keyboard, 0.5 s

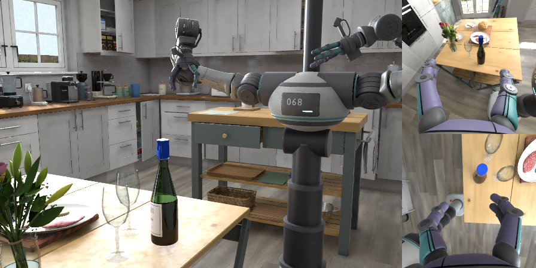R -49 45 1133, -5 95 -32, -91 8 40, 58, tips 0 -35 97, 8 34 97, -8 34 97. L 276 -21 957, -90 43 9, 21 23 95, 83, tips 0 50 96, 8 -49 97, -8 -49 97. Camera 495, 0 16 99, 100 0 0

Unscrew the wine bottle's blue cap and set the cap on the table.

R> a47 f84 s44 i10 e18 l5 x4 thumb 0 0 -1 index 0 -4 -1 middle 0 -4 -1
